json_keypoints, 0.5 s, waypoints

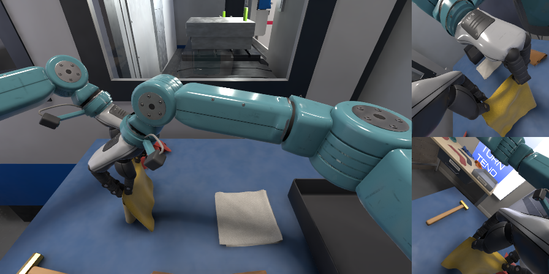R 463 173 148, 0 0 -100, -1 100 0, 0, tips 14 37 125, 21 51 126, 3 52 126. L 567 173 147, 0 1 -100, 0 100 1, 0, tips 16 -36 124, 21 -50 126, 4 -49 125. Base. Head 0 36. Camera 204 0 468, 81 0 -58, 0 -100 0
{"right": {"points": [463.0, 173.1, 267.5, 463.2, 162.6, 147.6, 463.1, 182.6, 147.5], "thumb": [14.1, 36.6, 125.4], "index": [20.7, 51.1, 125.7], "middle": [3.5, 51.9, 125.7]}, "left": {"points": [566.4, 172.3, 267.0, 566.6, 183.3, 147.1, 566.5, 163.3, 147.0], "thumb": [16.2, -35.9, 123.8], "index": [21.4, -50.0, 125.6], "middle": [3.6, -48.7, 125.1]}, "base": [0.0, 0.0, 0.000], "head": [-0.001, 0.621]}

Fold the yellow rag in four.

{"right": {"points": [458.9, 180.0, 290.7, 459.0, 169.5, 170.7, 458.8, 189.5, 170.6], "thumb": [19.1, 71.2, 109.4], "index": [19.0, 29.3, 114.6], "middle": [4.7, 41.4, 120.2]}, "left": {"points": [561.4, 179.2, 289.7, 561.5, 190.3, 169.8, 561.4, 170.3, 169.7], "thumb": [19.1, -64.0, 111.7], "index": [18.1, -28.3, 114.3], "middle": [4.9, -39.7, 119.6]}}
